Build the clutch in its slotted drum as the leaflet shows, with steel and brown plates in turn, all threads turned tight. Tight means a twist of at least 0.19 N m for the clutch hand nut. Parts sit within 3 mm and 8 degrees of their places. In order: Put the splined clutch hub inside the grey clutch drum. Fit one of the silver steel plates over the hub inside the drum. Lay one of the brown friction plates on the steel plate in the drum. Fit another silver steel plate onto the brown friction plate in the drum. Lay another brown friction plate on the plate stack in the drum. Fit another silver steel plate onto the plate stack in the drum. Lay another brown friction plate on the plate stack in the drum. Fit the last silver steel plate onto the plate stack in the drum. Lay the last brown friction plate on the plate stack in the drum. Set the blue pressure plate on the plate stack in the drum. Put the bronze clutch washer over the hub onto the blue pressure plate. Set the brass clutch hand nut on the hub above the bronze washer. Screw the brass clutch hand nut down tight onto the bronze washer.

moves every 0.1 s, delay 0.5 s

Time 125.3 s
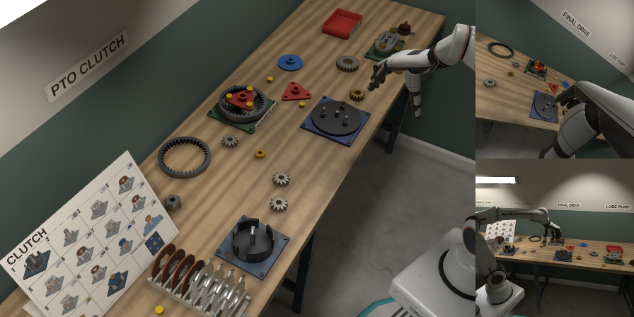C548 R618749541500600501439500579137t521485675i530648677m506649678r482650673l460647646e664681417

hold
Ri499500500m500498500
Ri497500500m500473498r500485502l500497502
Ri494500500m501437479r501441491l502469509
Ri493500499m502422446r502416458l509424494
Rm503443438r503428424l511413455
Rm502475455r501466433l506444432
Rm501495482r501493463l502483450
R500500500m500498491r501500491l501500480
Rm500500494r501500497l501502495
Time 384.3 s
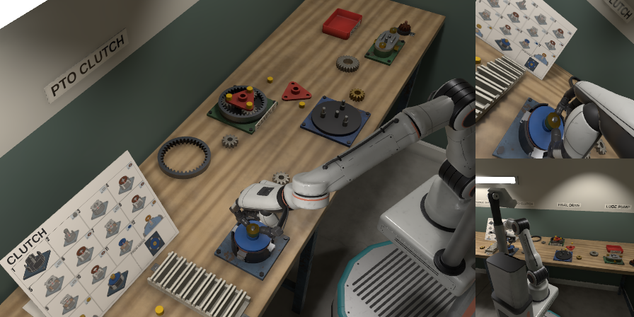C548 R512797460496600501421496561014t516541653i525588655m509564589r486561580l469559572e634704483

R499498495500516500500
R499498495501520499500
R499498495501520499500
R498499494501520499500
R499499496501518499500
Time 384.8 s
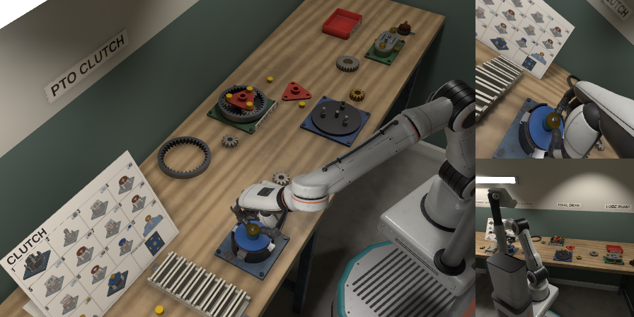C548 R512797460496600501423496563014t515541653i525588655m509564589r486561580l469559572e633704482

R499499497501511499500
R499499498501505499500
hold
hold
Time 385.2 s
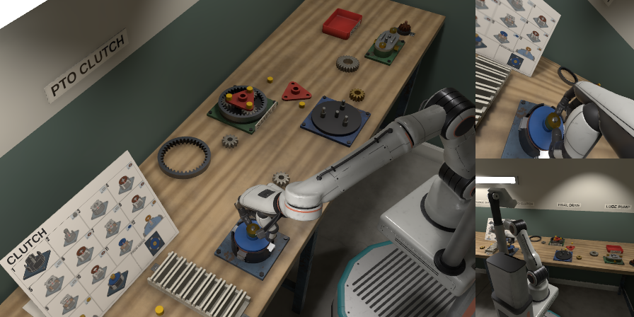C548 R513797459497600501441497581014t515541653i525589655m509564589r486561580l469559572e628708478

hold
R500499498500509500500
R500499498500517500500
R499499497500521499500
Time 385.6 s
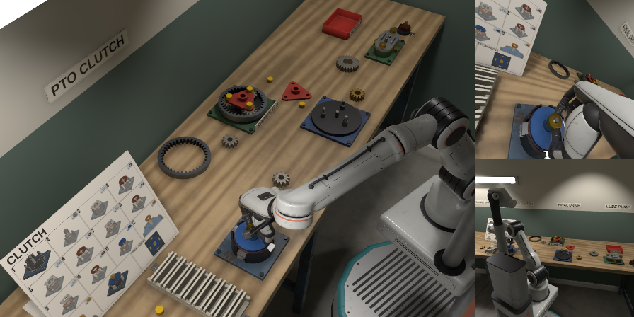C548 R512797459498600503456497590015t514540653i525589655m509564589r486561580l469559572e623711475

R498499497500521499500
R498499499500520499500
R499500500500518499500
R499500500501511499500
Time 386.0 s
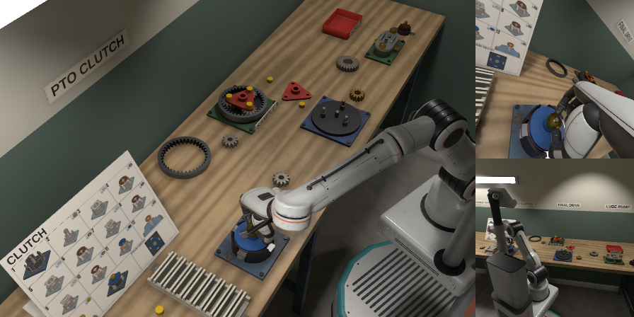C548 R513797459498600503463497593015t514540653i525589655m509564589r486561580l469559572e622712474

R499500500501505499500
hold
hold
hold
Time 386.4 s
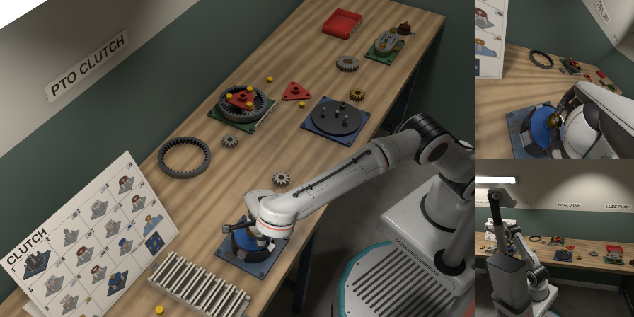C548 R513796458498600502492497600015t517540654i525590656m509564589r486561580l469559572e614720470

R499500500500510499500
R499500500500519499500
R499500500500521499500
R499500500500520499500
R501501500499513499500
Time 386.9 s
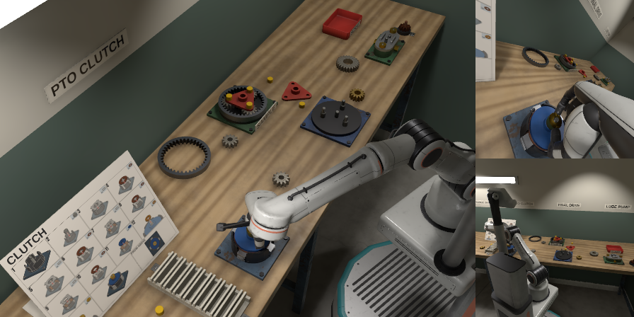C548 R513796458499600503498497600015t516540653i525590656m509564589r486561580l469559572e611723469

R502501500499506500500
hold
hold
Rt505514495
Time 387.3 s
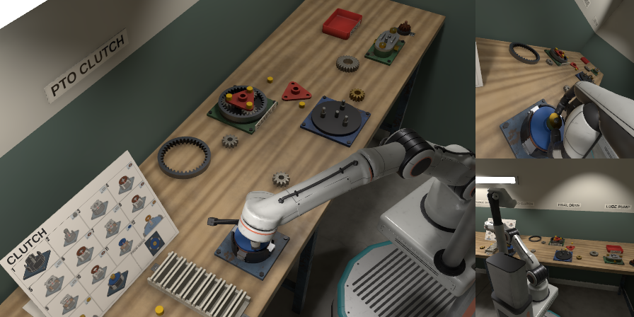C548 R512796458499600504518497598017t517539654i525590656m509564589r486561580l469559572e605730467

hold
hold
R500500501500499499500t502507498i501492497
R500500501500497499500t500500501i500499500
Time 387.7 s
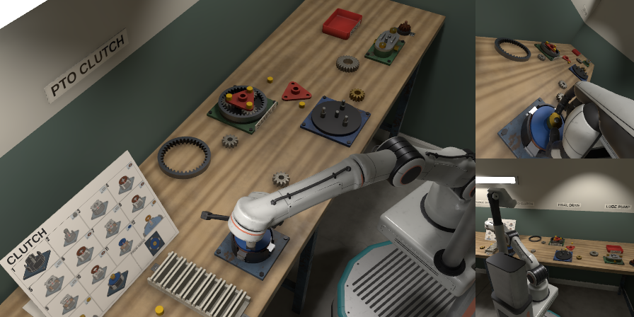C548 R512796458500600503530497595017t519540654i525591656m509564589r486561580l469559572e601735466

R500500501500496500500t500499500i500501500
R501500502500494500500t500498500i500501500
R501500502500485499500t500498500i500501500
R500499502500476500500t500497500i500502499
R501498502500468500500t502494501i499508500m500499506r500497504l501498504
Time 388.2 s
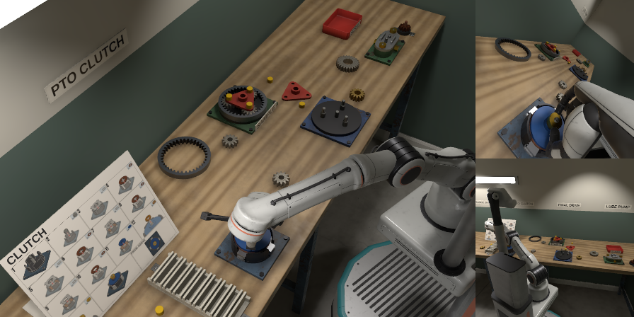C548 R512796458500600503529497596017t518540654i524591656m509564589r486561580l469559572e601735466

R501498501500464501500t504494501i499507500m500499508r500496505l500498504
R501498500500462501500t505495500m500499508r500499507l501497508
R501498501500461501500t503500500i500501500m500500509r500499504
R501498501499459501500t501502500m500500508
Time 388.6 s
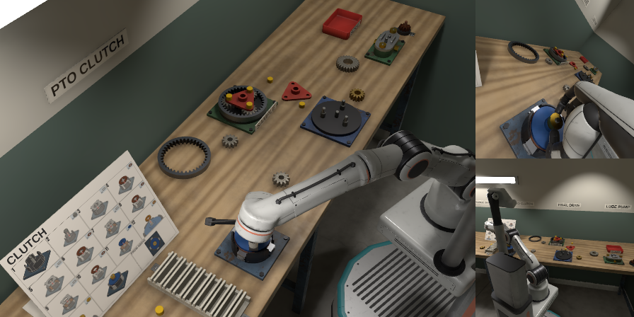C548 R512797458501600503511497599021t518537654i524593656m509564589r486561580l469559572e605730467

R500498501499458501500m500499507r500500503l500500502
R500498501499457501500r500500503l500500503
R500498502499456501500
R501498501499463501500r500500503l501500503
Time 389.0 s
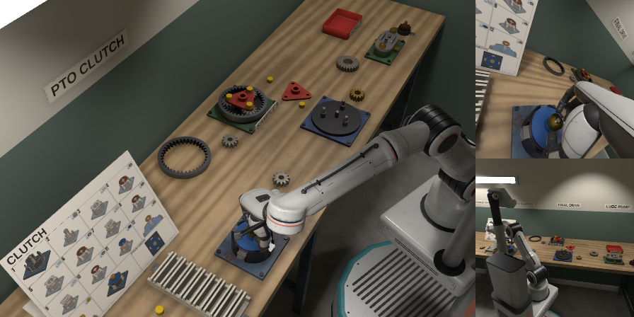C548 R512797459499600504459496591030t522530655i523601656m509563597r486558586l469556578e619715473

R501498501499473501500r500500503
R501499501499477501500t501500500
R501499501499479501500r500499502
R500498501499479501500
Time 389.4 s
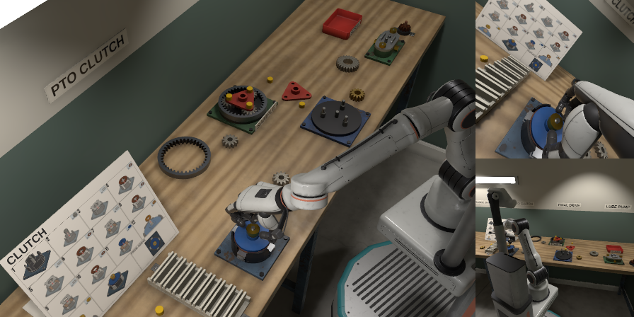C548 R511797458498600502412497548028t523532655i524601656m509561605r486558590l469556582e633704483

R500499501499479500500
R500498502498480500500
R500498501498481500500
R500499501499481500500
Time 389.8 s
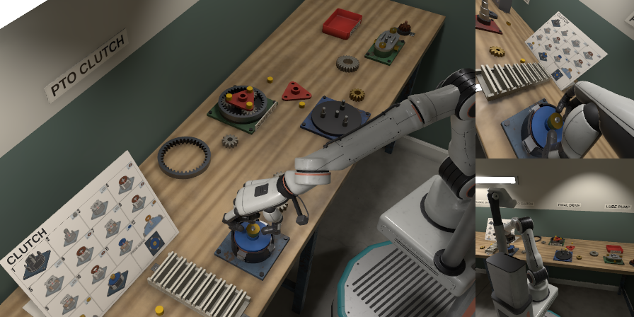C548 R511797458497600501400497508028t523532655i524601656m509561605r486558593l470556585e640700489

R500499500499481500500
R500499500499481500500
R500498500499479500500
R501499501499476500500
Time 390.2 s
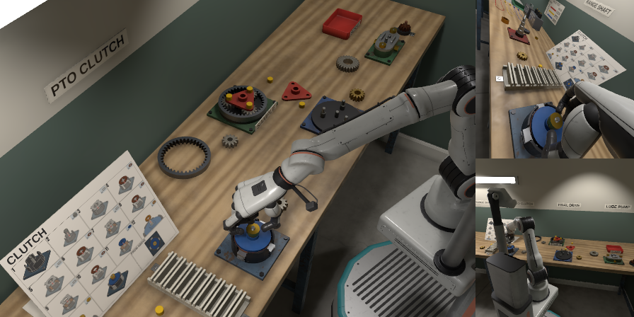C548 R511797458497600500402497478028t524532655i524601656m509561605r486557594l470556585e640700492

R500499500498480500500
R500499500498489500500
hold
hold
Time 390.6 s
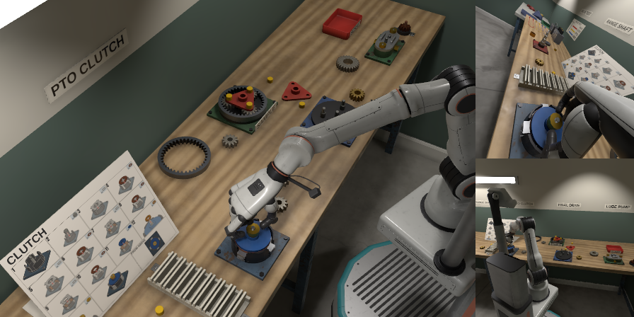C548 R511797458497600499413497452028t524532655i524601656m509561605r486557594l470556585e637701493

hold
R501499500500501500500t500503500
R501499500500507500500t500507500i500495500
R501499500500511500500
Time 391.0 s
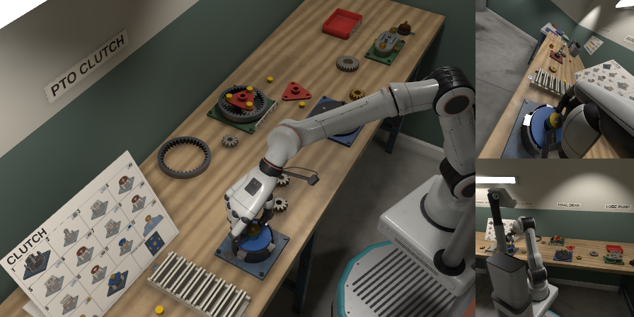C548 R511797458497600498426496433028t524532655i524601656m509561605r486557594l470556585e632703495

R501498500500508501500i500495500
Rt500498499i501495500
Ri500495500
Ri500495500
Rt500501500i500499500
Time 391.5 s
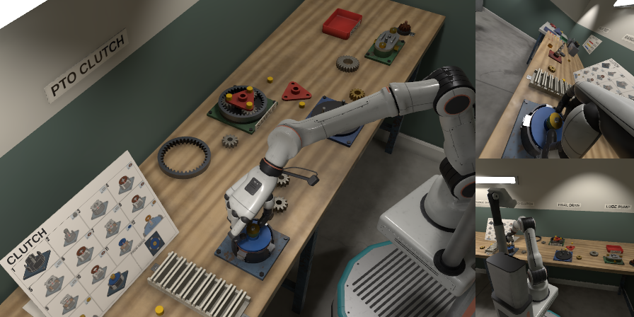C548 R511797458497600497423496436025t524535655i524600656m509561605r486557594l470556585e632703495

R502499500500502500500t501507499i501495498m500500498r500501498l500500498
R502500500500508499500t501513497i502490495m500500495r500500496l500500496
R502500501500515499500t502516495i503485493r500500496l501500496
R502499501501519500500m500500495r500500496l501501496
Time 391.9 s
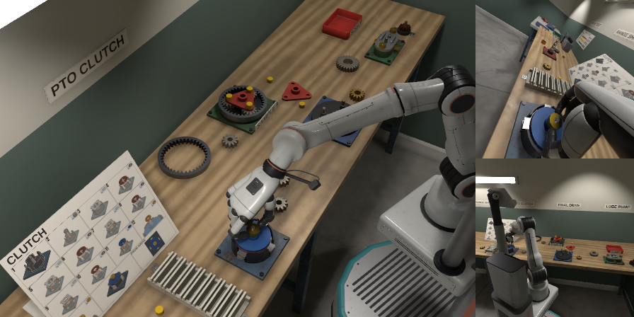C548 R511796458496600497419496442020t523536654i524593656m509561605r486557594l470556585e634702494

R502499501501520500500t503515495i502485494m500500495r500500496l501501496
R502499501501519500500r500500496
R501499501501518501500t506515495m500500496r500501496l500501497
R501499502501512501500m500500496r500501496l500501497
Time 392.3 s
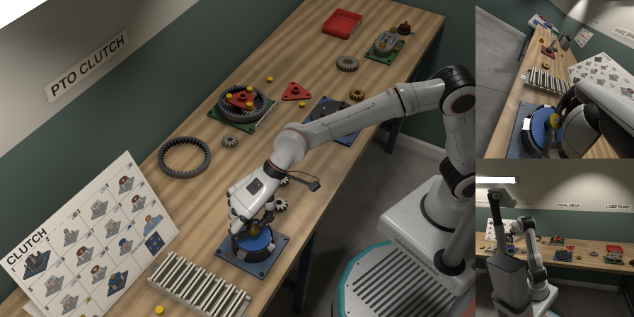C548 R511797458497600498416496446017t523538654i525591656m509561603r486557592l470556583e635702494

hold
R501499499500502500500m500500496r499501496l500501497
hold
Rm500501497r499502498l500501498
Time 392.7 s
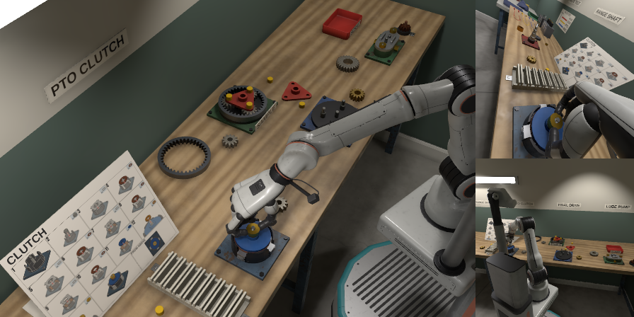C548 R511797458497600498404497471016t519539654i525591656m509562597r486557587l470557578e639700492

hold
Ri502486495m500502499r500502499l500501499
hold
R502499498501502500500
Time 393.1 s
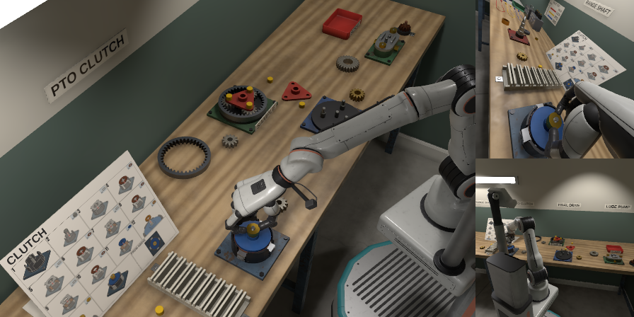C548 R511796459497600499402497481016t521539654i525590656m509562592r486558582l470558575e640700492

R502500498501508500500
R502500499500516500500
R502500499500520500500t508516494r499501499
R502500498501521500500
R502499498502520500500
